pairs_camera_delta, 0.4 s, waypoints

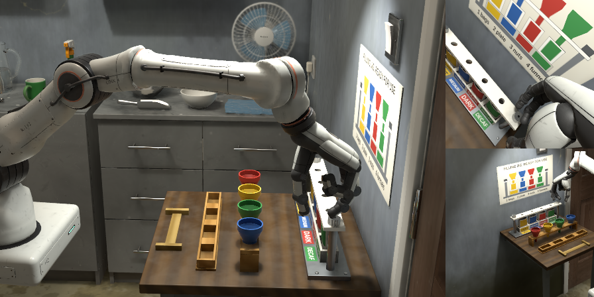R 194 117 1196, -10 94 33, 96 1 28, 49, tips 22 38 177, 34 122 178, 9 94 178, -14 57 94, -30 55 85. Base. Camera 694, 1 -94 -35

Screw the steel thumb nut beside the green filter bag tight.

position x=+35 y=+7 z=+10 rotation rx=+1.4 ry=-5.6 rz=-7.3 grip=-10 thumb thumb_x=+0 thumb_y=+0 thumb_z=+0 index index_x=-1 index_y=-20 index_z=+0 middle middle_x=+0 middle_y=+0 middle_z=-1 ring ring_x=+0 ring_y=+0 ring_z=+0 little little_x=+0 little_y=+0 little_z=+0
